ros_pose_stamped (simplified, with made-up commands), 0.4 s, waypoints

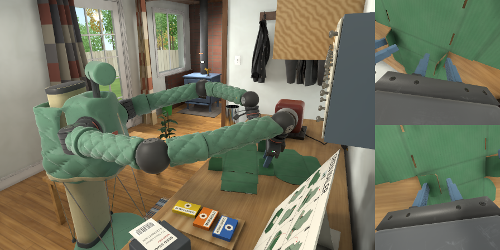R 932 -142 51, -20 27 -94, 1 96 28, 44. L 896 34 67, 22 -36 -91, 3 93 -36, 40. Base. Camera 852 -1141 570, -24 91 -34, 97 24 -4
right_pose: {position: {x: 0.9315, y: -0.1423, z: 0.0513}, orientation: {x: 0.008, y: -0.985, z: -0.139, w: 0.102}}
right_gripper: {position: 0.0440}
left_pose: {position: {x: 0.8958, y: 0.0343, z: 0.0669}, orientation: {x: -0.005, y: 0.977, z: -0.184, w: 0.110}}
left_gripper: {position: 0.0402}
base: {forward: 0.0000, left: 0.0000, turn_left: 0.000}

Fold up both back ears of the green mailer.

right_pose: {position: {x: 0.9410, y: -0.1755, z: 0.0567}, orientation: {x: 0.007, y: -0.973, z: -0.045, w: 0.226}}
left_pose: {position: {x: 0.7981, y: 0.0450, z: 0.0685}, orientation: {x: 0.000, y: 0.931, z: -0.106, w: 0.350}}
left_gripper: {position: 0.0362}
base: {forward: -0.0004, left: -0.0001, turn_left: 0.000}
